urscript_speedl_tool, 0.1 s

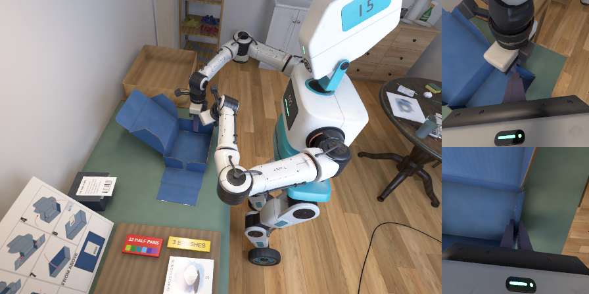R -30 792 822, 0 100 0, 12 0 99, 10. L 4 703 767, -30 80 52, 83 -6 56, 0. Base. Camera 826, 8 74 66, 99 -11 0

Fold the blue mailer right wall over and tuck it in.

speedl(in_tool([0.000, 0.000, 0.000, 0.00, 0.00, 0.00]), a=5) # right
rq_move(238) # right
speedl(in_tool([0.044, 0.097, 0.069, 0.11, 0.44, -0.50]), a=5) # left
rq_move(255) # left
set_base([0.000, 0.000, 0.00])
